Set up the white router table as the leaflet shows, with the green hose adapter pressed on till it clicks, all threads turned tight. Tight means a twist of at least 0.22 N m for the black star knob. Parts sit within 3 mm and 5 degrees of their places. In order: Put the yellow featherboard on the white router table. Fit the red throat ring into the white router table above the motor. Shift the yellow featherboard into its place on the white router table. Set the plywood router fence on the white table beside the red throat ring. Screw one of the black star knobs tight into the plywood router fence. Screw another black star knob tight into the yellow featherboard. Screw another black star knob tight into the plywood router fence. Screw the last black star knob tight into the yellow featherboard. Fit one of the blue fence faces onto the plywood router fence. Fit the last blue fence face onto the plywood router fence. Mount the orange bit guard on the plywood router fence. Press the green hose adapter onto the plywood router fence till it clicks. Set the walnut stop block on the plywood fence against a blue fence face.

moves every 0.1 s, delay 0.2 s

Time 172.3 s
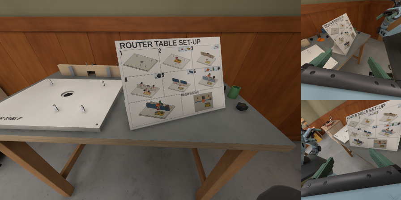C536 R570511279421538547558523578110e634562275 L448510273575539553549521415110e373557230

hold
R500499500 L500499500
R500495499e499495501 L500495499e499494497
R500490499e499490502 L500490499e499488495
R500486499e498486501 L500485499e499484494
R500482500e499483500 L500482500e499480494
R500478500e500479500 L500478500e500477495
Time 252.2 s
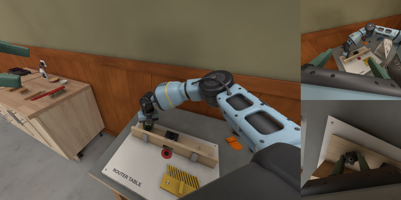C536 R499637367500600501600500495036e555544329 L436517306575540553549520415110e367558242

R503501496499558500500
R502501496499558500500
R502501497499559500500e493492498
R502501497499559500500
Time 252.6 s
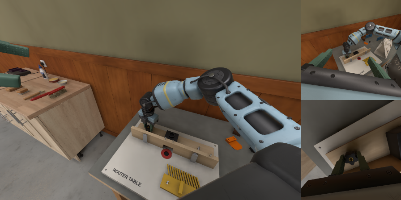C536 R499637367501600501561500421036e553542329 L436517306575540553549520415110e367558242

R502501498499555500500
R501501498499534500500
hold
hold
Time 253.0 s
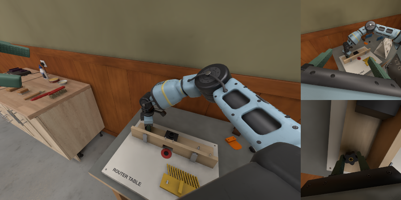C536 R499637367501600500485500401036e550539329 L436517306575539553549520415110e367558242

R501501499499501500500
hold
R501501499499496500510
R500501499499476500500e512514503
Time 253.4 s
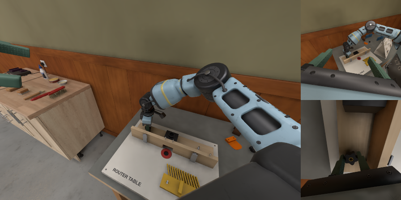C536 R499637367501600500481500402036e550539329 L436517306575540553549520415110e367558242

R500501499499454500500
R501500500500444500500
R499498501500442501500
R499500500500442500500
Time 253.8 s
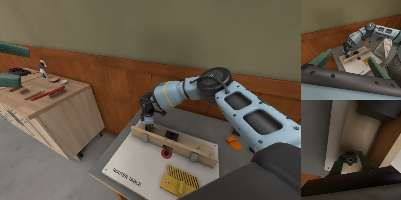C536 R500637366501600499527499404046e554544329 L436517306575540553549520415110e367558242

R500501500500442500500
R500500500500442500500
R500500500500442500500
R499500500500441500500
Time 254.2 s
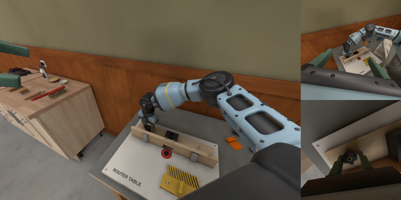C536 R500637366501600500591499459046e556547330 L436517306575540553549520415110e367558242

R500500500500442500500
R500500500500443500500
R500500499499442500500
R500500500499442500500e501502500
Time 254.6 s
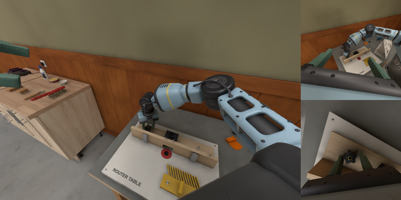C536 R500637366501600500590499544046e558550330 L436517306575540553549520415110e367558242

R499500500500442501500
R499500500500442501500
R500500500500442500500
R500501500500442500500
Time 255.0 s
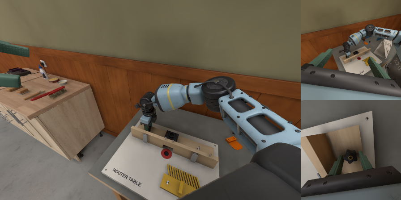C536 R500637366501600500523500597046e559551330 L436517306575540553549520415110e367558242

R500501500500441500500e500501500
R500500500500442500500
R500499500500442500500
R500500500500442500500
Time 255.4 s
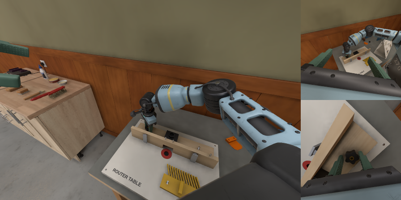C536 R500637366501600500440501580046e559552329 L436517306575540553549520415110e367558242

R500500500500442500500
R500501500500442500500
R500500500500442500500e500500500
R500500500500442500500
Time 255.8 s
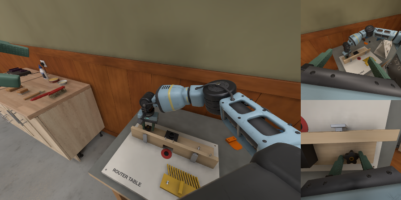C536 R500637366501600500400501505046e560554329 L436517306575540553549520415110e367558242

R500500500500445500500
R500501500500466500500
R500500500500488500500
hold
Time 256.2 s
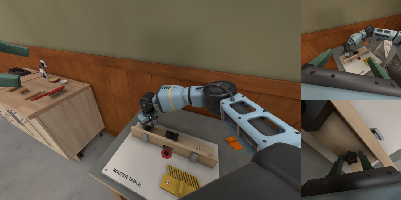C536 R500637366501600500428501431046e560554329 L436517306575540553549520415110e367558242

hold
R500500500500525500488
R500500500500549500500
R500500501500557500500e498496500
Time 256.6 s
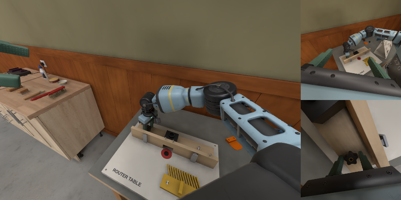C536 R500637366501600500427501431044e560554329 L436517306575540553549520415110e367558242

R500500501500558500500
R501500501500559500496
R502500501500559500500
R502500501500558500500
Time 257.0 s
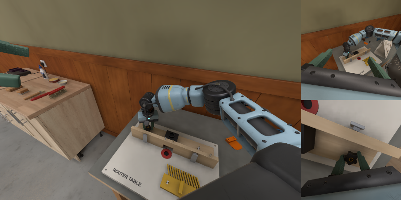C536 R499637366501600500401501510037e559553330 L436517306575539553549520415110e367558242

R503500501500558500500e499495500
R503500501500559500500
R504500500500559499500
R504500500500559499500
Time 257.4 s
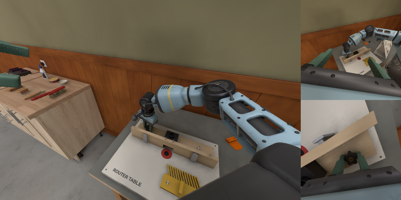C536 R499637366500600500444500583037e559552329 L436517306575539553549520415110e367558242

R504500499499559499500
R504500499499558499500e498494500
R504500498499558499500
R504500498499558499500
